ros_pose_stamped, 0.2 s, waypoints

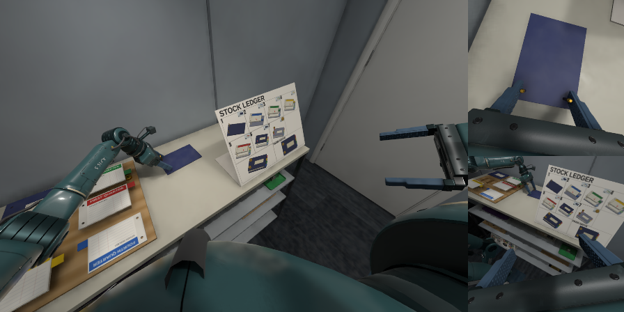R 277 -411 272, 57 64 -52, 82 -50 28, 110. L 630 180 23, 23 -43 -87, -88 -47 0, 77. Base. Camera 109 -17 520, 70 -15 -70, -21 -98 0
right_pose: {position: {x: 0.2770, y: -0.4112, z: 0.2720}, orientation: {x: -0.724, y: -0.484, z: -0.476, w: 0.122}}
right_gripper: {position: 0.1100}
left_pose: {position: {x: 0.6303, y: 0.1802, z: 0.0230}, orientation: {x: 0.831, y: -0.496, z: 0.217, w: 0.129}}
left_gripper: {position: 0.0771}
base: {forward: 0.0000, left: 0.0000, turn_left: 0.000}

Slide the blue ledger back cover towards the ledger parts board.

right_pose: {position: {x: 0.2767, y: -0.4111, z: 0.2722}, orientation: {x: -0.724, y: -0.484, z: -0.476, w: 0.122}}
left_pose: {position: {x: 0.6027, y: 0.1843, z: 0.0250}, orientation: {x: 0.826, y: -0.503, z: 0.217, w: 0.135}}
left_gripper: {position: 0.0711}
